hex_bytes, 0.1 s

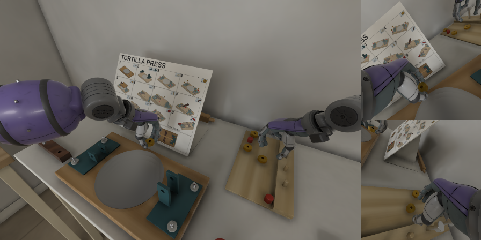R 287 378 361, 0 100 0, -44 0 90, 44, tips 15 17 125, 24 77 125, 6 76 125, -10 40 66. L -98 363 382, 0 100 0, -55 0 -83, 23, tips 15 -26 124, 23 -65 125, 6 -64 125, -10 -43 56. Base. Camera 445, 0 59 81, 100 0 0

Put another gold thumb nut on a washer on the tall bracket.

8008008008008008008AD8008008008008008008008008008008008006BD8667F9800800800EA18008008008008008007FB80E7F9800800800800800800
